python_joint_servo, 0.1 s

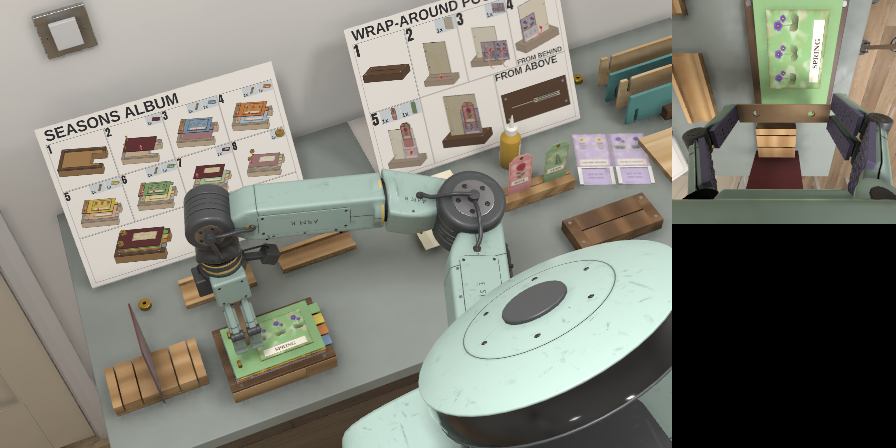R joints 30 102 -81 103 -77 96 168, 675 191 112, 0 0 -100, -100 5 0, 100. Torso joints 618. Base. Camera -224 288 1337, 62 -19 -76, -39 -92 -9
arm.servo_j([0.519, 1.775, -1.420, 1.798, -1.339, 1.672, 2.928])
arm.gripper.move(0.100)
torso.move(0.618)
base.move(0.000, 0.000, 0.000)

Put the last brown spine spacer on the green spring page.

arm.servo_j([0.485, 1.770, -1.425, 1.816, -1.341, 1.661, 2.977])
arm.gripper.move(0.090)
torso.move(0.619)
